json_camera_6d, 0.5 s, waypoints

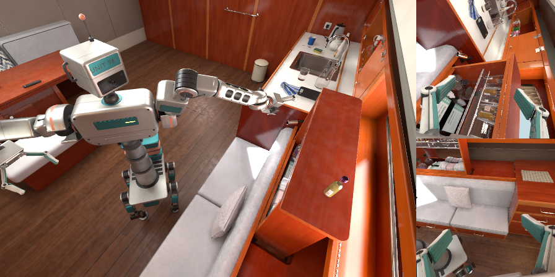R -685 159 769, 72 62 31, -24 64 -73, 144. L 430 -180 1039, 76 0 65, 60 -39 -70, 127. Camera 842, 3 -65 -76
{"right": {"position": [-0.685, 0.159, 0.769], "rotation": [0.656, -0.452, -0.604, -0.236, 0.638, -0.733], "gripper": 0.144}, "left": {"position": [0.430, -0.180, 1.039], "rotation": [-0.256, -0.921, 0.294, 0.596, -0.390, -0.702], "gripper": 0.127}}

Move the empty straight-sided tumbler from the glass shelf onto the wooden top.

{"right": {"position": [-0.685, 0.159, 0.769], "rotation": [0.656, -0.452, -0.604, -0.235, 0.638, -0.733], "gripper": 0.144}, "left": {"position": [0.459, -0.165, 1.062], "rotation": [-0.056, -0.997, 0.061, 0.392, -0.078, -0.916], "gripper": 0.121}}
